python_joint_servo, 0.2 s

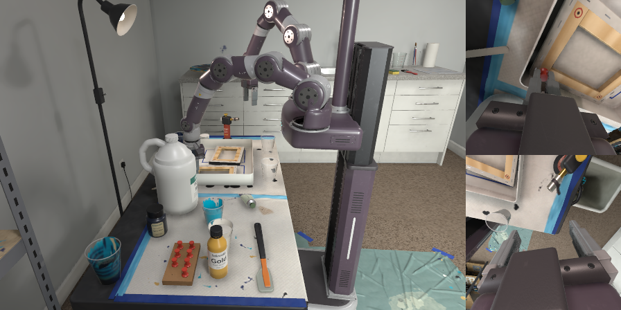R joints 44 21 20 107 0 32 -75, 321 -438 241, 1 -1 -100, 52 -86 1, 94. L joints -16 62 20 69 0 29 -50, 508 61 49, 1 0 -100, -92 -39 -1, 13. Torso joints 762. Base. Camera 152 1191 648, 15 -90 -41, -99 -15 -2
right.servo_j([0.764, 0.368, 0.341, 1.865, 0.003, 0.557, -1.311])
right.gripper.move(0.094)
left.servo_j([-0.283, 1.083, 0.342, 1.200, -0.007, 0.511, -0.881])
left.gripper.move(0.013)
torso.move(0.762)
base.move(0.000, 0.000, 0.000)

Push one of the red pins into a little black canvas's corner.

right.servo_j([0.761, 0.373, 0.340, 1.860, 0.001, 0.560, -1.305])
left.servo_j([-0.282, 1.122, 0.338, 1.171, -0.006, 0.506, -0.883])
left.gripper.move(0.000)
